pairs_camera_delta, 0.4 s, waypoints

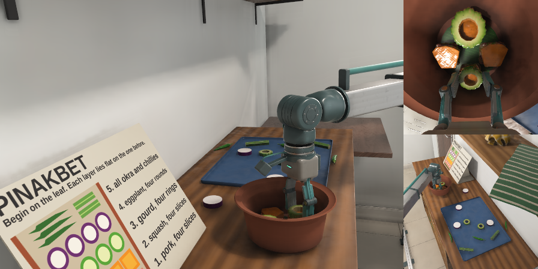R 224 171 810, 7 96 26, -39 -21 90, 50. Base. Camera 447, -8 -96 -26

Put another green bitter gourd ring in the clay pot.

position x=+0 y=+0 z=+0 rotation rx=+0.2 ry=+0.1 rz=-0.4 grip=+8 | base forward=+0 left=+0 turn_left=+0.0
